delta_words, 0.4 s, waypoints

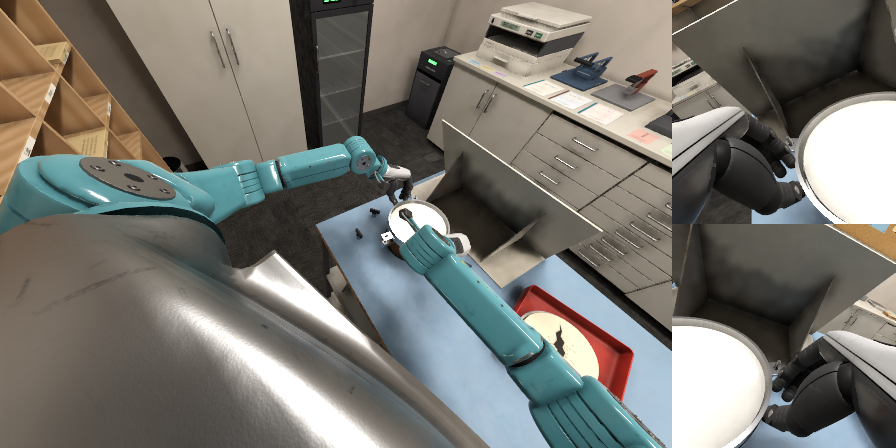R 264 516 275, 4 95 32, 99 -9 15, 17, tips 15 31 125, 21 63 126, 4 63 125. L 193 517 448, 24 95 -20, -81 9 -58, 16, tips 15 -32 124, 21 -62 125, 4 -62 125. Base. Camera 614, 0 82 57, 100 0 0

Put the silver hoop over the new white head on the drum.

R right 2 up 22 near 11 tipaway 0 open 9t501495500i500502499m500502500 L left 3 up 23 away 8 tipaway 0 open 10t501506501i500496500m500498500 B500500500
